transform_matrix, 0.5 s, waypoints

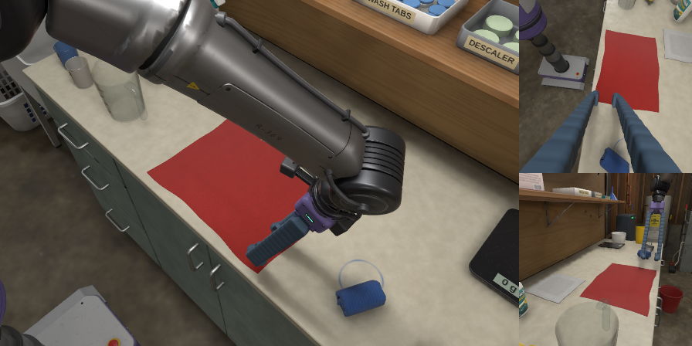R 594 -466 84, 0 38 -93, 100 1 0, 46. Camera 277 -747 882, 43 42 -80, 69 -72 -1
matrix: -0.006 1.000 -0.001 0.594 0.927 0.006 0.375 -0.466 0.375 0.001 -0.927 0.084; gripper: 0.046

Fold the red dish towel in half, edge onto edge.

matrix: 0.051 0.998 0.048 0.598 0.766 -0.070 0.639 -0.466 0.641 0.004 -0.768 0.031
